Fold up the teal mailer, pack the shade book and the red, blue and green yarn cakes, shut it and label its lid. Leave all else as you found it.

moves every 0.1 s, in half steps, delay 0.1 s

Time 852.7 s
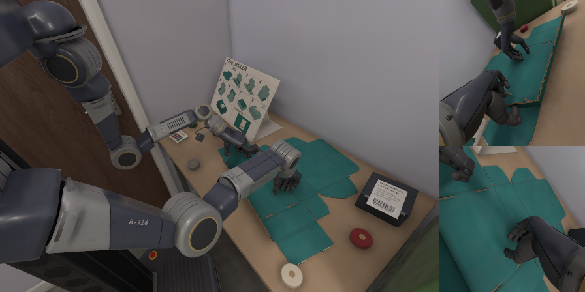C542 R535656362480596482559527576024t515527625i521565626m504567625r487567622l472569609e477588297 L504648395512599495409513539028t516483607i516424607m506457574r490460566l479461559e409608375

Ri501521502 L513506433491532507500
Rm499517504 L497512431489532507500
Ri501521501 L483518434489532507500
L472524439491532509500
Ri502521501m500516504 L476520457493524507500t501500500
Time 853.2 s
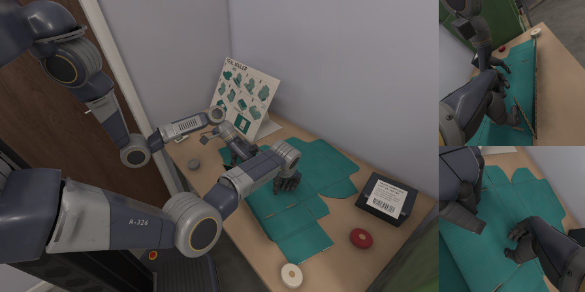C542 R535657362480596482559527576024t515527625i521565626m504567625r487567622l472569609e477588297 L505649376503599485425512565028t515483607i516424607m506457574r490460566l479461559e417608375

Ri502521502
L510496521504496498500
L530480559511486493500
Ri502522502 L525476585515484490500
L504482595515484492500
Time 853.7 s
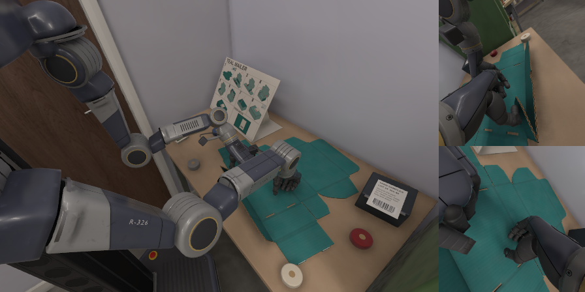C542 R535657362480596481559527577024t515527625i521566625m504567625r487567622l472569609e477588298 L505649379503599487428511568028t516483607i516424607m506457574r490460566l479461559e419607376

Ri502522503m499516506 L494492596511488493500e512498501
L498502594506492497500
Rm499515506 L521512587502494498500
L550522580502494496500
L571526572505494492500
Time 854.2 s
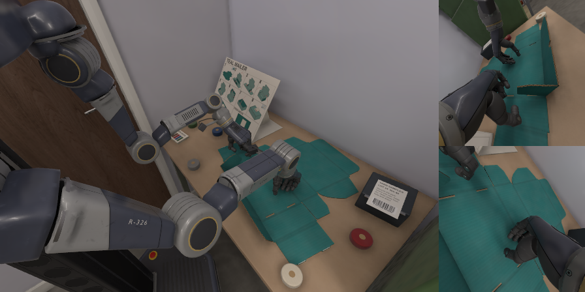C542 R535656361481596481559527576024t515527625i521566626m504567625r487567622l472569609e477588297 L506648402509599495422510562028t516483607i516424607m506457574r490460566l479461559e425606378

L578528565505494492500
L580532557507492491500
Ri502523502 L585534551509490489500
L563526535507490493500
Ri502524502m500515505 L529512515
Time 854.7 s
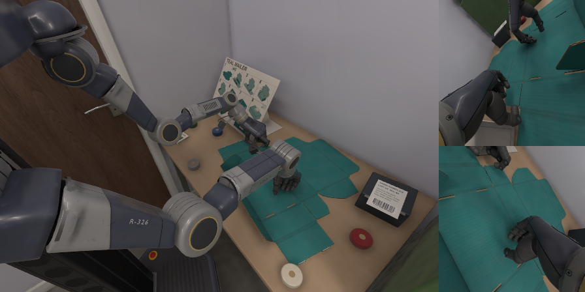C542 R535657362481596481559527577023t515527625i521565626m504567625r487567622l472569609e477588297 L527656420517599500419514558028t516483607i516424607m506457574r490460566l479461559e444598388

hold
L502502498
Ri502525501
hold
L502506500
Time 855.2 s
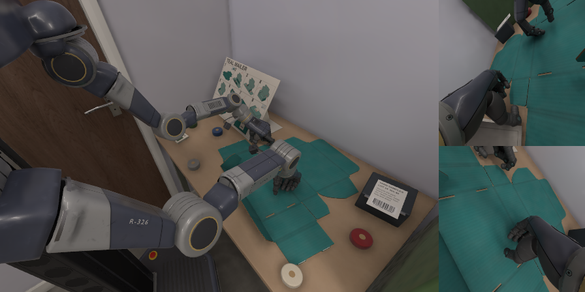C542 R535657362481596481559527577023t515527625i521565625m504567625r487567622l472569609e477588298 L530657422518598502418514556028t516483607i516424607m506457574r490460566l479461559e446596390

L504520502502500500500
L506530505502500502500
L506530501502500504500
Ri501524502 L506524499
L505514494
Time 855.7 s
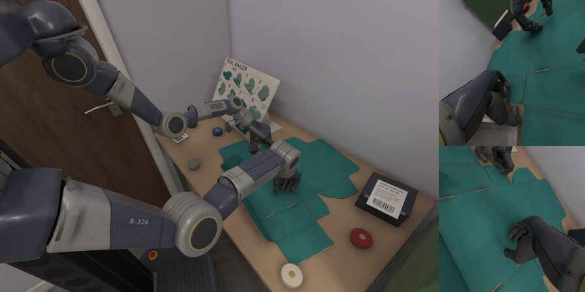C542 R535657362481596481559527577024t515527625i521566625m504566625r487567622l472569609e477588298 L531662422517599503418512556028t516483607i516424607m506457574r490460566l479461559e447595391

Ri501525502 L503508490
L504508484
L506506483498500498500
L504498484493502493500
L503494490491502491500
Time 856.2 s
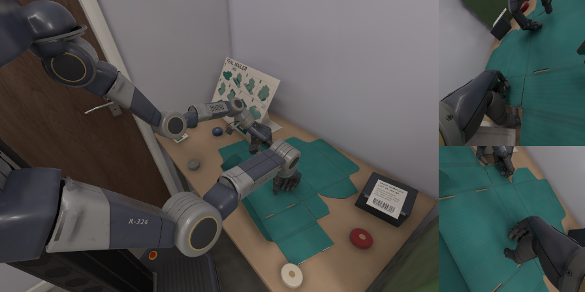C542 R535657362481596481559527577024t515527625i521566625m504567625r487567622l472569609e477588298 L531662421517598504418512556029t514484607i516424607m506457574r490460566l479461559e447596390

L502504500500500500500t504498499
L502514504507500511500t505498499
L502514500507500511500
Ri502524502 L503510494503500506500
L503508486498500500500
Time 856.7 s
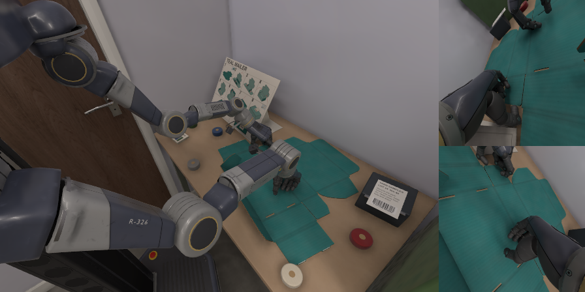C542 R535657362481596481559527577024t515527625i521567625m504567625r487567622l472569609e477588297 L531663422516599505418510557028t516483607i516424607m506457574r490460566l479461559e447595391

L506504481493500493500
L504498482488500485500t503499499
L502492484482500480500
L503484488484500482500t505497498
Rm500515505 L503482488489500487500t506496498
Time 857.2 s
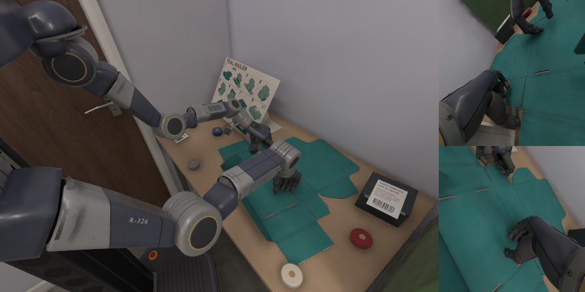C542 R535657362481596481559527576024t515527625i521566625m504566625r487567622l472569609e477588298 L531661421525597499420521555030t514485608i516424607m506457574r490460566l479461559e446596390

Lt506496498
L505498486496500498500t506496498
hold
Lt506496497
L506500483498502502500t506496497
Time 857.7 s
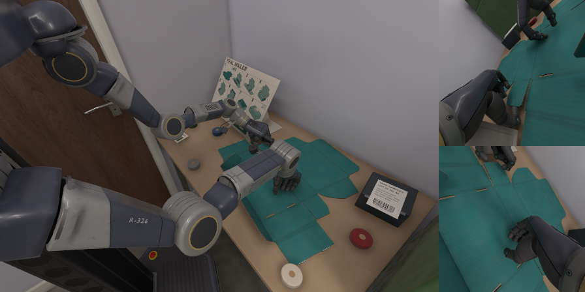C542 R535657362481596481559527576023t515527625i521566625m504566625r487567622l472569609e477588297 L531658421531595495421529554029t515484607i516424607m506457574r490460566l479461559e445597390

L508488477495510508500
L512476467495518514500t506497498
L512472461496522520500t506497498
L515476455497522524500t506497498
L521480450502518522500t506498498
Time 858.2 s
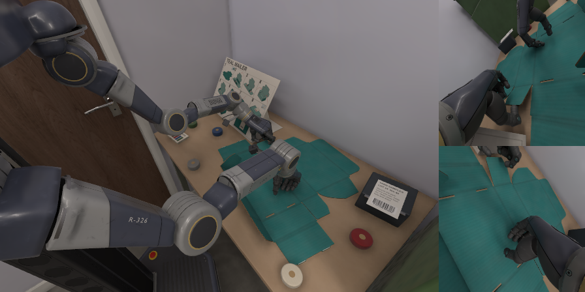C542 R535657362481596481559527576024t515527625i521566625m504567625r487567622l472569609e477588297 L532652419522597491425523563027t516482606i516424607m506457574r490460566l479461559e449594393

L528484443506514519500
L537494438505512513500t503501499
L541506436503510508500t501503500
L541520438502508504500t498504501
Rm500513504 L538518444500504500500t500504501
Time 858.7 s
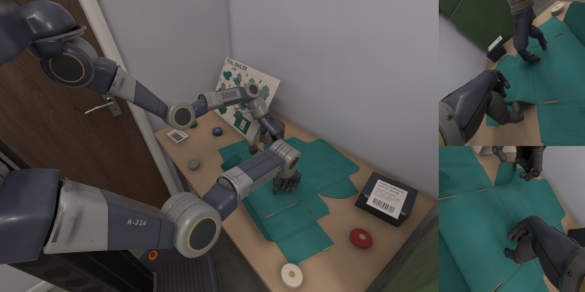C542 R535656361481596482559526577024t515527625i521567626m504567626r487567622l472569609e477588297 L540647403506600493433509574025t522480605i516424607m506457574r490460566l479461559e458586391

L530526449500502500500t499503500
L523540454t498503500
Ri501524501 L518552464t497502500
L513556473t496502500
Rm499513504 L507536487t496501499
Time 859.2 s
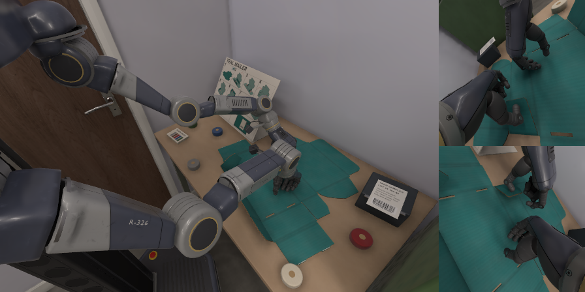C542 R535656362481596482559526577024t515527625i521566626m504567626r487567622l472569609e477588297 L546655392505600493434508575029t519484607i516424607m506457574r490460566l479461559e462582390

L504508500
L496478516502500496500t498500499
L489460527505500494500
Rm500514505 L483454532504502496500
Ri501525502 L475458542500508500500
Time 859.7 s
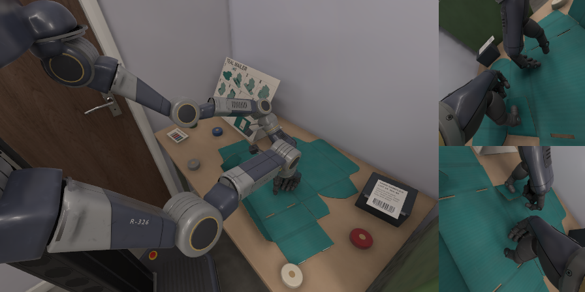C542 R535657362480596482558527577024t515527625i521566625m504566625r487567622l472569609e477588298 L545655393508600495434509575028t515483607i516424607m506457574r490460566l479461559e460585389

L463466544498514504500t501500500
Ri501524502 L452472535497518506500e491508509
L441480522497512506500e477524494
L428486517498494504500e446548474
L418490519498480502500
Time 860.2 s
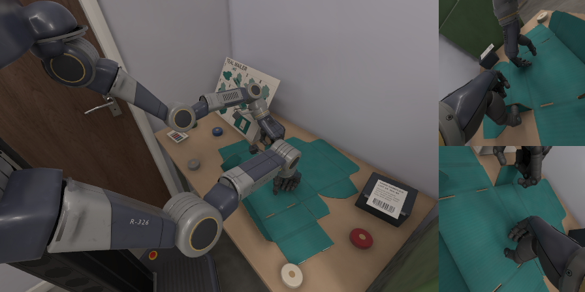C542 R535657362480596481558527577024t515527625i521566625m504566625r487567622l472569609e477588297 L534645403506600493442509581028t516483607i516424607m506457574r490460566l479461559e455590390

Ri501523502 L418504536498478502500
L424518554498482500500
L429526567498484500500
L432528569500486500500
L435528568500486500500
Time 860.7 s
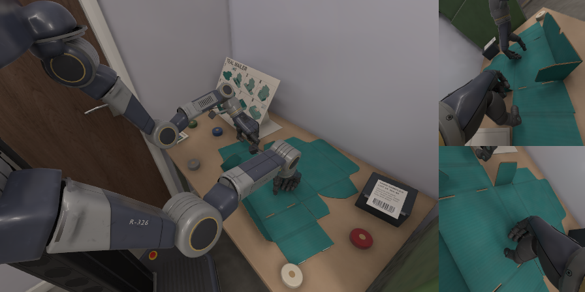C542 R535657362480596481559527577024t515527625i521566625m504567625r487567622l472569609e477588297 L512646414507599493429510570028t516483607i516424607m506457574r490460566l479461559e439601386

Ri502522503 L439524560498488502500
L464514536500492502500
L493506511
hold
hold
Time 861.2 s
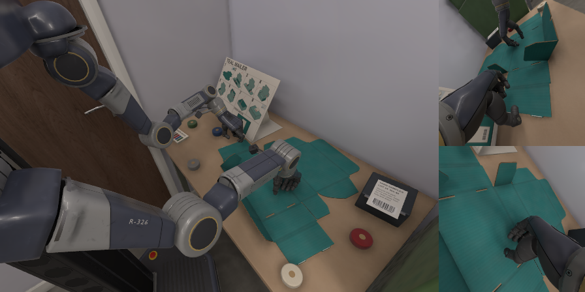C542 R535656362480596482559526576024t515527625i521566626m504567626r487567622l472569609e477588297 L499651426508599493423511563028t516483607i516424607m506457574r490460566l479461559e434603388

hold
Ri502522501 L502508504
Ri502523501 L498534518496500498500
L497560530494500495500
L498558522496500496500
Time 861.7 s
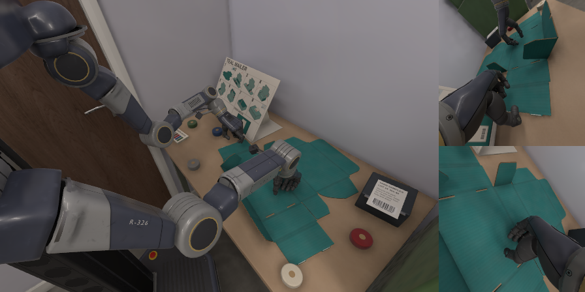C542 R535657362480596482559526577024t515527625i521566625m504567625r487567622l472569609e477588297 L499654427509599493423511563028t516483607i516424607m506457574r490460566l479461559e434602389

L501542506
Rm500514505 L507522495502500500500
Ri501523502 L507510487504500504500
L510510481
L512508483
